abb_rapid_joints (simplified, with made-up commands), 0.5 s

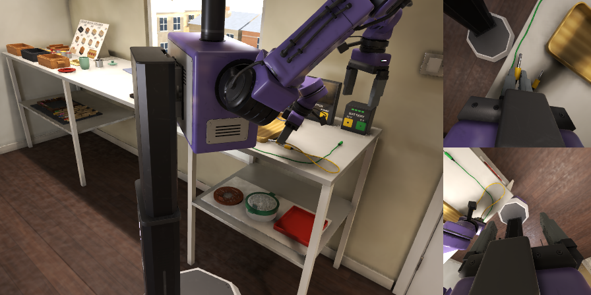R joints 152 29 43 106 -14 -89 74, 448 -137 294, 0 0 -100, 0 -100 0, 94. L joints 74 30 93 109 -41 -134 -88, 358 90 65, -30 23 -93, 62 79 0, 12. Torso joints 807. Base. Camera -206 -816 537, 31 84 -45, 95 -32 5
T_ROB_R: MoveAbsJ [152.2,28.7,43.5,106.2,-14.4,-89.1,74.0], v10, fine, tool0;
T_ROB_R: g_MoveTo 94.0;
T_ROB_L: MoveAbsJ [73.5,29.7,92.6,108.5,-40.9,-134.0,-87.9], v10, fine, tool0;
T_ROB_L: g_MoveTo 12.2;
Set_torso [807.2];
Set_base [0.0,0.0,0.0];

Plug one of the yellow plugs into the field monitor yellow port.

T_ROB_R: MoveAbsJ [152.3,28.7,43.5,106.2,-14.4,-89.2,74.0], v10, fine, tool0;
T_ROB_L: MoveAbsJ [76.5,38.7,95.4,104.6,-38.5,-122.7,-71.7], v100, fine, tool0;
T_ROB_L: g_MoveTo 0.0;
